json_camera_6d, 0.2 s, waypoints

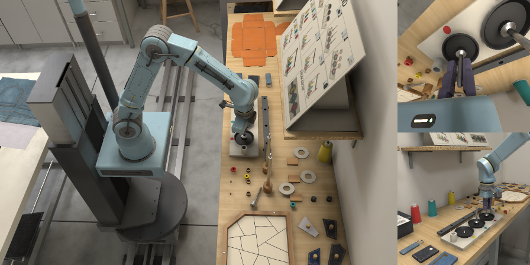R 172 -15 1419, 10 63 77, 40 -73 55, 14. Base. Camera 1169, -10 -63 -77
{"arm": {"position": [0.172, -0.015, 1.419], "rotation": [-0.912, -0.249, 0.325, 0.397, -0.734, 0.551], "gripper": 0.014}, "base": [0.000, 0.000, 0.000]}

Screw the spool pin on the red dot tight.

{"arm": {"position": [0.170, -0.016, 1.419], "rotation": [-0.992, 0.121, 0.030, -0.074, -0.767, 0.637], "gripper": 0.014}, "base": [0.000, 0.000, 0.000]}
